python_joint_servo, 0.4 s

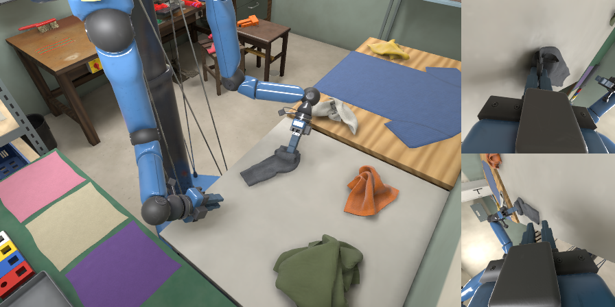R joints 35 -5 105 57 -112 -4, 391 -224 261, 21 80 -56, -14 -54 -83, 17. L joints 20 0 91 42 -99 -8, 434 190 176, 9 -67 -74, 10 -73 67, 8. Torso joints 720. Base. Camera 780 -615 1047, -44 53 -72, 79 61 -3
right.servo_j([0.619, -0.092, 1.829, 1.001, -1.959, -0.064])
right.gripper.move(0.017)
left.servo_j([0.353, -0.001, 1.596, 0.727, -1.733, -0.141])
left.gripper.move(0.008)
torso.move(0.720)
base.move(0.000, 0.000, 0.000)

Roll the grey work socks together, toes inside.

left.servo_j([0.295, -0.015, 1.684, 0.639, -1.744, -0.075])
left.gripper.move(0.007)
